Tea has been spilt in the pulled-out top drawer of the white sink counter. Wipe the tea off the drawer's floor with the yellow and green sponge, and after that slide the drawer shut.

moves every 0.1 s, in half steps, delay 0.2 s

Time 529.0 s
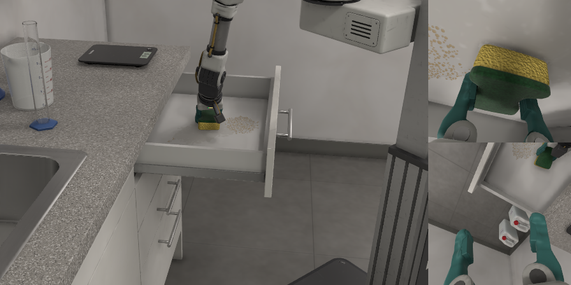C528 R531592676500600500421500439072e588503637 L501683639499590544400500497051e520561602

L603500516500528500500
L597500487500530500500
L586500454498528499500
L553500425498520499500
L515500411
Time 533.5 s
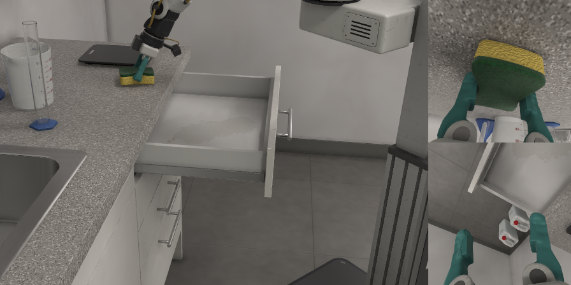C528 R531592676500600500421500439072e588503637 L444644624457590491520500402051e523546607

hold
L501498498500500500500
hold
hold
L503498499500500500521
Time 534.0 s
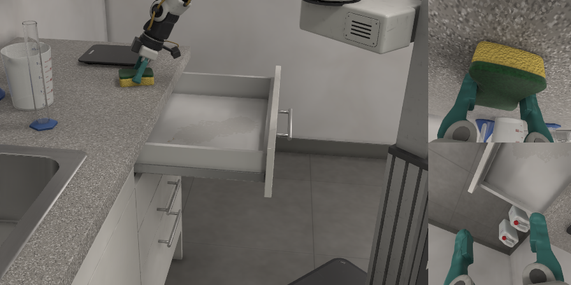C528 R531592677500600500421500439072e588503637 L444644624457590491520500402051e523546607

hold
hold
hold
L501498498
hold
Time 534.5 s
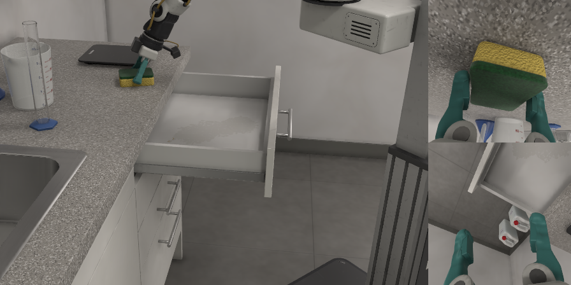C528 R531592677500600500421500439072e588503637 L444644624457590491520500402072e523546607

L507482500
L516456500
L518452502
L512470500e522488514
Le521518515
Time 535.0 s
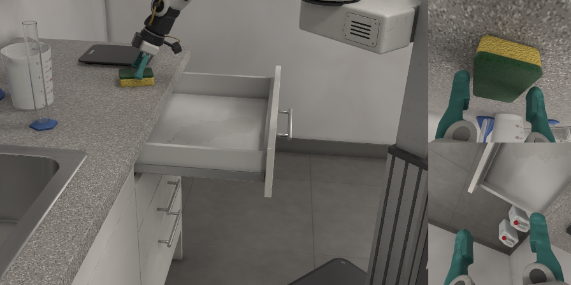C528 R531592677500600500421500439072e588503637 L446638624457590492519500402072e525540608

Le525528517
Re499504502 Le527534517
Le528538515
L510494499500500500460e531532514
L538480500500502500460e542488519
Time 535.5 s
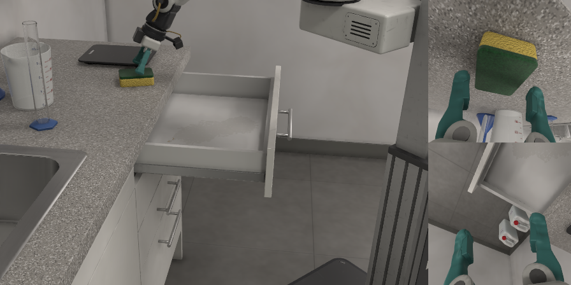C528 R531592677500600500421500439072e588503637 L446638624457590491520500402072e531545612

L572470497500506500460
L602480494500508500500
L617496492500508500460
L620508491500508500460
L621512490498510499471
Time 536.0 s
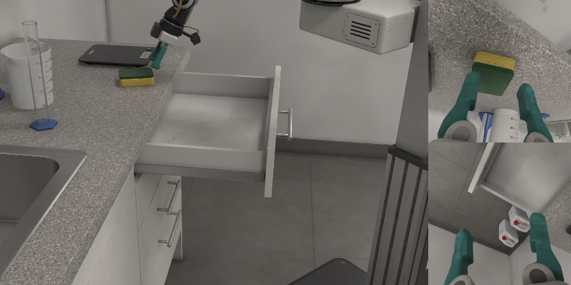C528 R531592677500600500421500439072e588503637 L464634623456590494515501401029e545534617

L621514490498510499500
L623514491499510497500
L623512491499510497500
L621512490499508497500
L621514490498510499500e526474495
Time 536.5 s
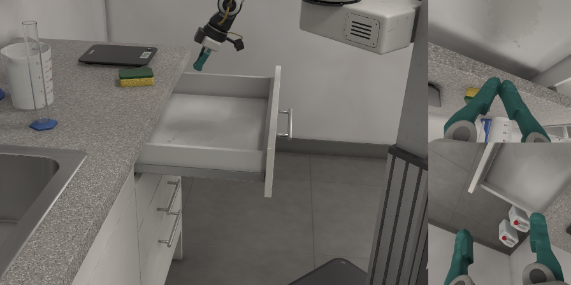C528 R531592677500600500421500439072e588503637 L494637622456590498506500400000e554522616

L621514490500510500500e526482495
L620512491501510498500e539488498
L620512491501510498500e555496498
L618512490499510497500e564502499
L618512490498510499500e569506495
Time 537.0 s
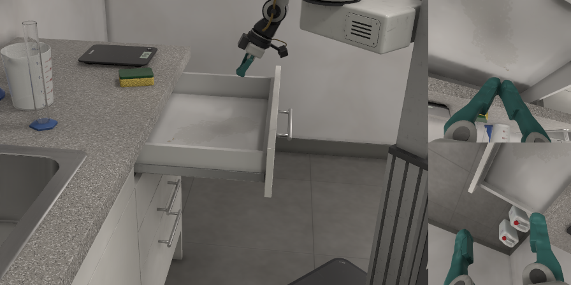C528 R531592677500600500421500439072e588503637 L524640620457590501497500400000e564517615

L617512492500510500500e567508494
L614518490500508500500e547512496
L602534490501508498500e525530506
L590552491499506497500e515550514
L567572494499504497500e518572516
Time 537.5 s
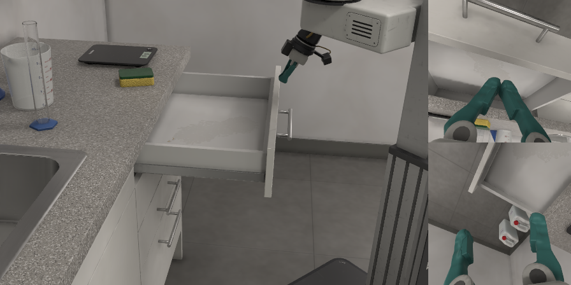C528 R531592677500600500421500439072e588503637 L553645618457590505489500401000e578520614

L544584497
L528590496
L521590496
L516584496
L511568497
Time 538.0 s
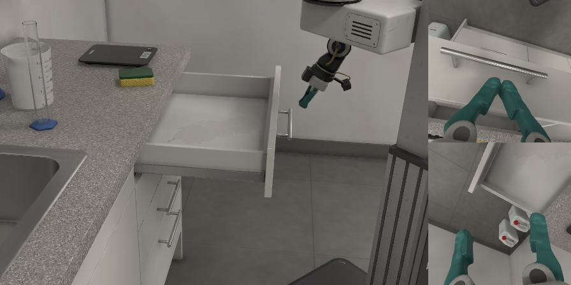C528 R531592677500600500421500439072e588503637 L565667617458590505488499401000e582542617

L508540498
L503514499
hold
hold
L501498498
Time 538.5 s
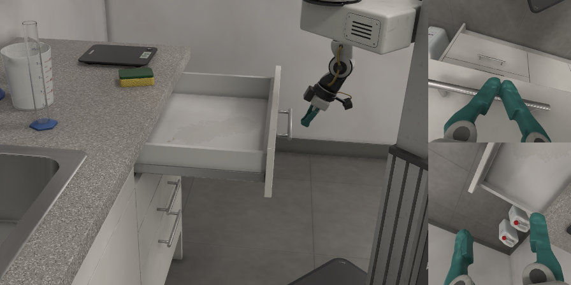C528 R531592677500600500421500439072e588503637 L566676617458591505488500401000e582551617

L491504499
L476516502
L456518503
L444510508501500503500
L429502508501500505500
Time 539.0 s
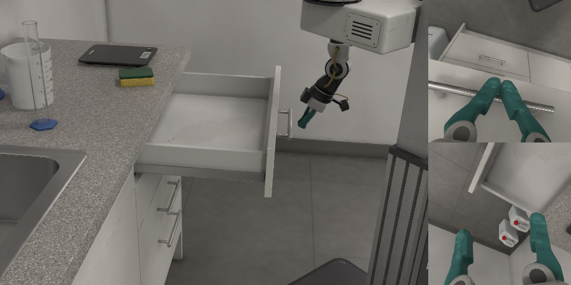C528 R531592677500600500421500439072e588503637 L562679618458591505488500401000e580554617

L404498512502500508500
L388498514503500511500e469508505
L387496513502500513500
L389494512503500514500
L389494512503500514500
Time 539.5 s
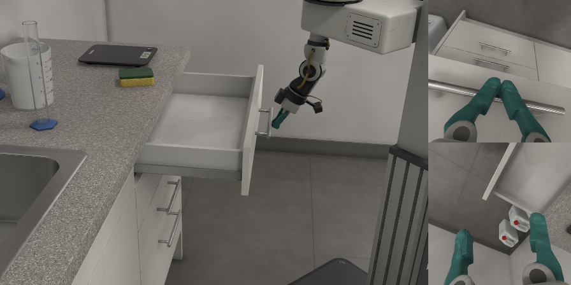C528 R531593677500600500421500439072e588503637 L540680621453588506487500401000e573556618

L389494512503500514500
L389494512502500513500
L389494512502500513500
L389494512503500514500
L388494514502500515500
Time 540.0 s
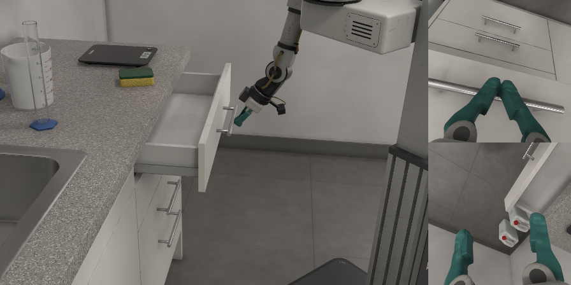C528 R531592677500600500421500439072e588503637 L513679624444583507487500401000e562561618

L391492513503500514500
L394494513502500513500
L397494512502500513500
L415494509502500508500
L438494506
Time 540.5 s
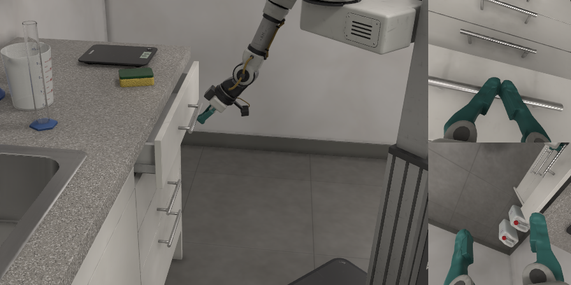C528 R531592677500600500421500439072e588503637 L485679627435576508487499401000e551568614

L459496506502500501500
L467498504
L477498503
L490498501
L498496499
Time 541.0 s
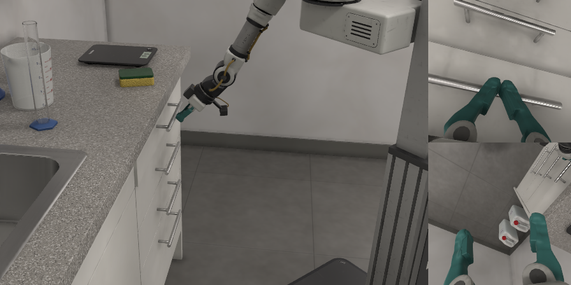C528 R531592677500600500421500439072e588503637 L473679629434575509487500401000e544571611

hold
hold
L529490494e526492511
L557480491500500500540
L580460488499500502540
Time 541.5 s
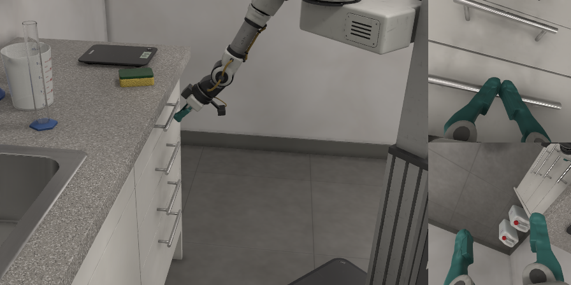C528 R531592677500600500421500439072e588503637 L475678629434575509487500401000e545571612

L588446486499500502540
L581446486500500500540
L564456487500498500540
L537472492500498500531
hold
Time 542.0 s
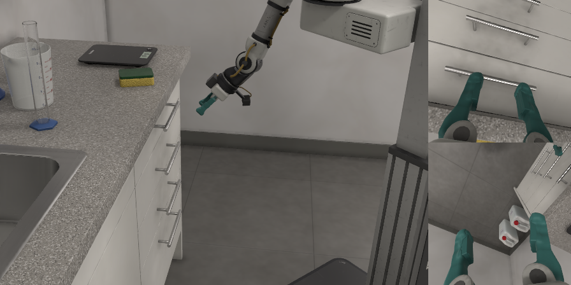C528 R531592677500600500421500439072e588503637 L494667626434574509487500401056e558556618

L502498497
hold
hold
hold
hold
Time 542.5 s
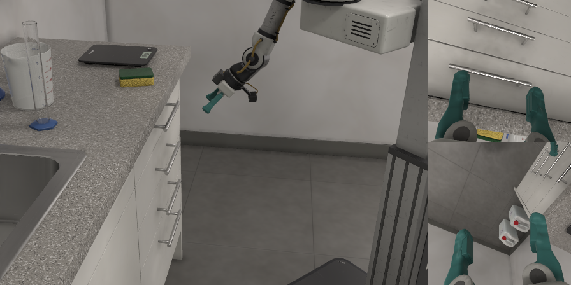C528 R531593677500600500421500439072e588503637 L495666626434574508487500401072e559555619

hold
hold
hold
hold
hold
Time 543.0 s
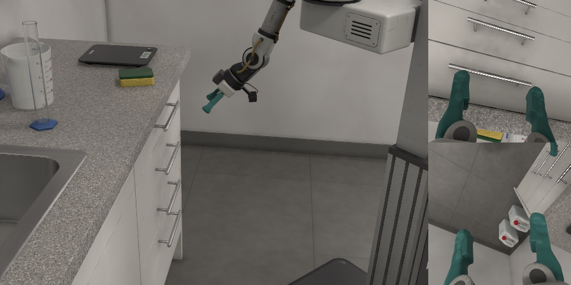C528 R531592677500600500421500439072e588503637 L495666626434574508487500401072e559555619

hold
hold
hold
hold
hold
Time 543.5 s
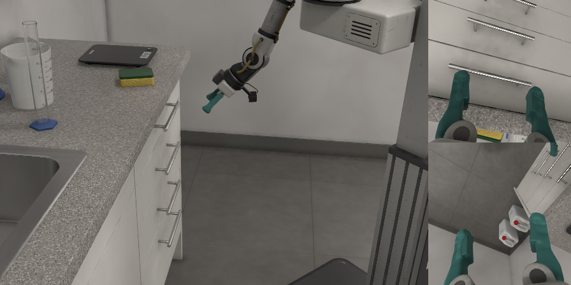C528 R531592677500600500421500439072e588503637 L495666626434574508487500401072e559555619

hold
hold
hold
hold
hold
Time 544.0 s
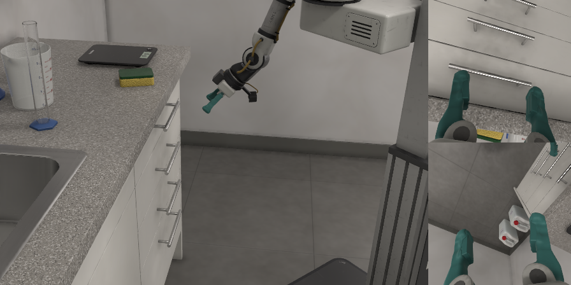C528 R531592677500600500421500439072e588503637 L495666626434574508487500401072e559555619

done
